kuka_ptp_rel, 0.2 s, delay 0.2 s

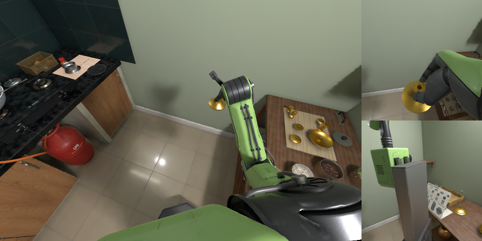R joints 19 24 128 -110 72, 516 -295 399, 39 19 -90, 45 -89 0, 14, tips 15 26 125, 15 65 125, 6 45 63, -10 43 56. Torso joints 919. Base. Head -14 54. Camera 120 -19 845, 57 -14 -81, -24 -97 0

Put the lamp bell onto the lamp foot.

PTP_REL {A1 -0.03, A2 0.09, A3 -0.04, A4 0.06, A5 0.06}
GRIP(0.4)
SET_base({forward 0.4, left 0.0, turn_left -1.70})
